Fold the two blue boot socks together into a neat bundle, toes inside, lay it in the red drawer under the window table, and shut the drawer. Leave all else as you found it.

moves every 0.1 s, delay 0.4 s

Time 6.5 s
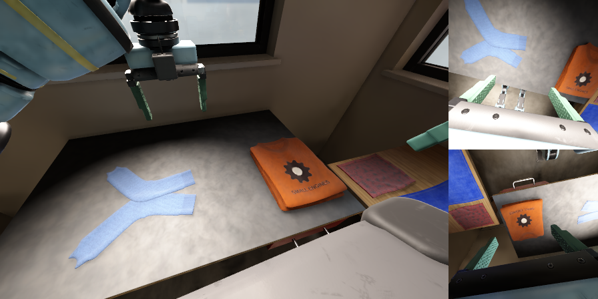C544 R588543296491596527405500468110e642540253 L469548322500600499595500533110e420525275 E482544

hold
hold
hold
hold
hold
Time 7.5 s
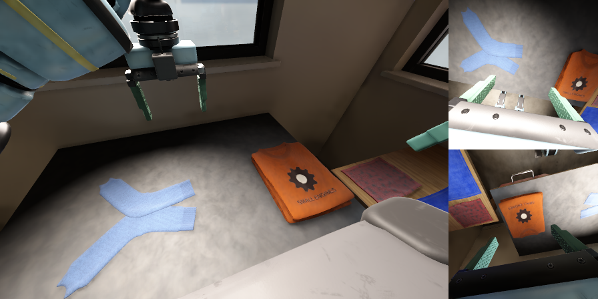C544 R588543296491596527405500468110e643541253 L469548322500600499595500533110e420525273 E482544

E564506
E569506
E552504
hold
hold
hold
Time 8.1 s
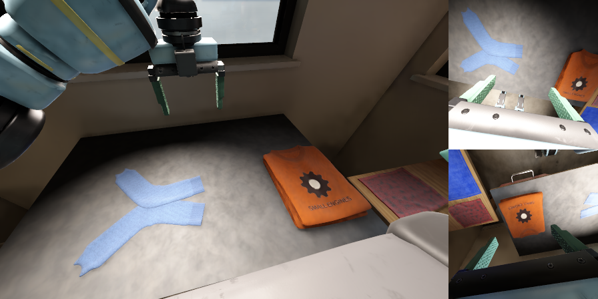C545 R599542280496596528401500485110e645540227 L487548326500600499599500516110e430525286 E492545

hold
hold
hold
R501515504506492505460e494508468 L493507504500505500460e491501499
R502531507512484509460e487518439 L485514507500510500460e481499501
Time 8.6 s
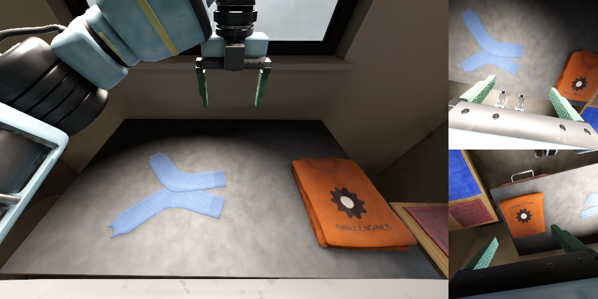C545 R605542265500596528400500499110e644540207 L501548327500600499600500502110e439525295 E500546

R502539508517482512460e480527433 L481518508500512500460e476499501
R499543511520483514460e475533441 L479519509500514500460e476497499
R496547515521484515460e474537452 L477523512500515500460e475497498
R492546518521486514470e477536465 L477523512500515500500e476497497
R487544520521488513500e487521484 L477522512500516500500e479503498
R481542522520489512500e485533490 L477522512500516500500e480510501
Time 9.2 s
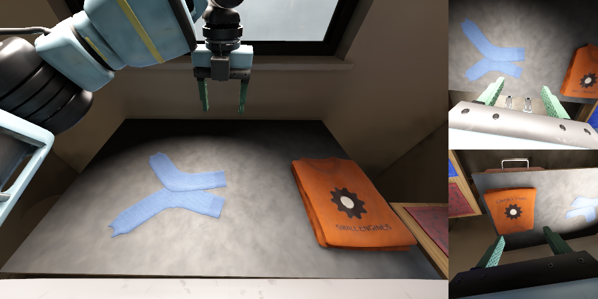C545 R605558270475585546405486474066e637550181 L493555330500600499599500484062e429524296 E500546

R475539523520491510500 L477522512500516500500
R469534526518492508500 L476524511500515501500
R464527527515492506500 L477521511500515500500
R461524527513493505500 L477523512500516500500
R459521527512494503500e512510528 L476523512500516500500
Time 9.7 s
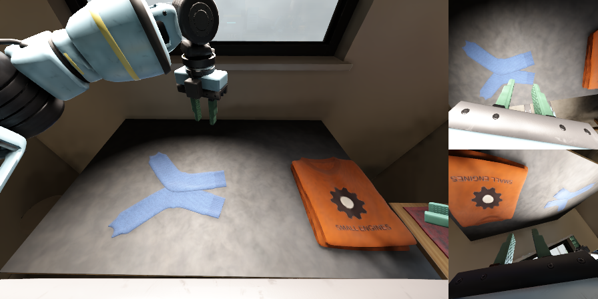C545 R597581281445555563418480446036e628568171 L480568336500600499590500456036e418528294 E500546

R458518526509494500500 L477522511500515500500
R457516526507495498500 L477522512500515500500
R457515525505496496500 L478521512501515500500
R461513522504496495500e523476558 L480520510501514500500
R469510517503497495500e513487548 L484516507500511500500
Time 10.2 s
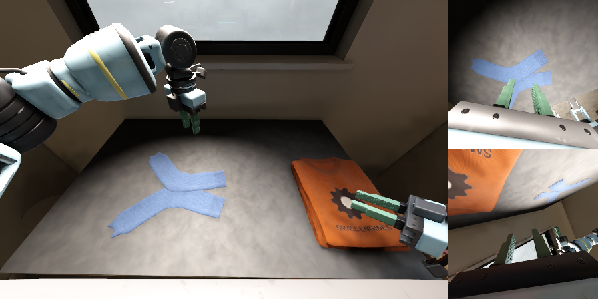C545 R578593294434536566427487433036e631576181 L469578341500600499575500434036e411534294 E500546

R478507513501498496500e504502533 L488512506500508500500
R481506511501498496500e497516524 L490509505500507500500
R482506511501499495500 L490510505500507500500
R479507513500499494500e482547516 L488512506500508500500
R474509515499498493500e472558522 L486514507500509500500
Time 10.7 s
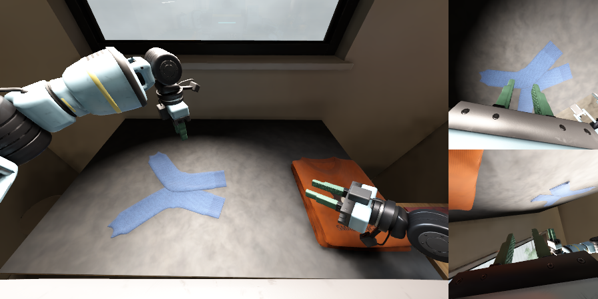C545 R557600306432536564431498428036e641569210 L458589347500600500555500417036e404541292 E500546

R470510517499498491500e467555530 L484515508501510500500
R466511520498497489500e465544542 L482517509501512500500
R463513522495497486500e463534553 L479519510500514500500
R460515523493496484500 L478522511500515501500
R459515524492496482500 L477523512500515501500
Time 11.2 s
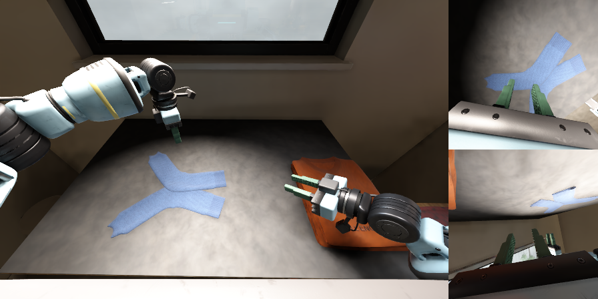C545 R544604313435544562434506425036e630594222 L450596350500600500541500409036e401544291 E500546

R459516524490495481500 L477523512500515500500
R459517523488495480500 L477522511501515500500
R460517522486494479500 L477522511501516500500
R460517521485494478500e444478560 L477523512500516500500
R463517520485494479500e443473552 L478522512500515500500
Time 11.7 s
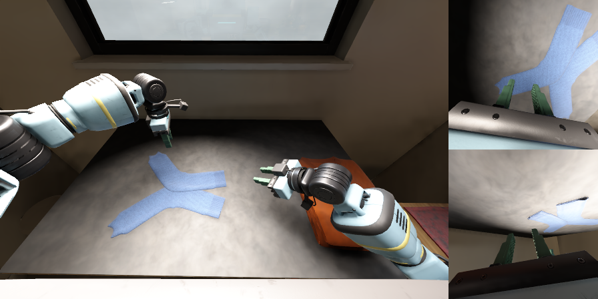C545 R521612326447569549444515419036e606606254 L438608356500600499514499401036e399550290 E500546

R466516519485494481500e441472541 L480520510501514500500
R469514516485495482500 L481517509501513500500
R475511513488496485500 L484514507500511500500
R480510511489496488500 L487513506500509500500
R482510511490497489500 L489511506501508500500
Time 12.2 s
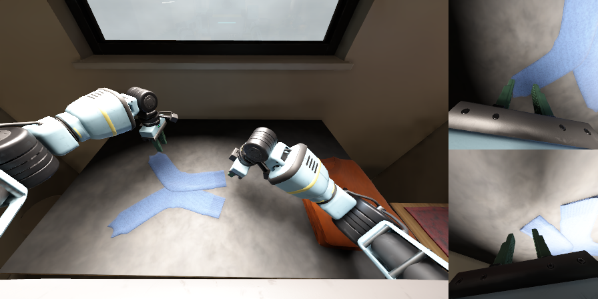C545 R500622336476595522460511409036e575595283 L426620361500600500486500401036e399555290 E500546

R485508509492498491500 L491510505501506500500
R492504505496499495500 L495506503500503501500
hold
hold
R501500500500500500500 L500499500
